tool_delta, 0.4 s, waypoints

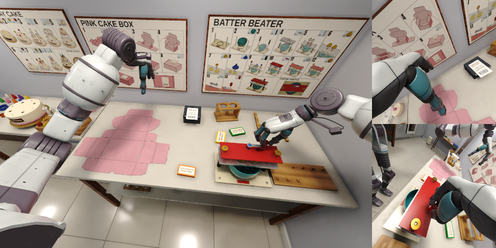R 361 527 383, -1 100 1, -99 -2 11, 14, tips 21 38 152, 33 71 153, 9 75 154. L -199 400 665, 0 100 0, -12 0 -99, 119, tips 21 13 152, 30 -130 154, 6 -130 154. Base. Camera 748, 0 73 68, 100 0 0

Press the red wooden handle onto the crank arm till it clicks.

R500500497500500500486t504536485i497486495m499483492 L500500501 B500500500
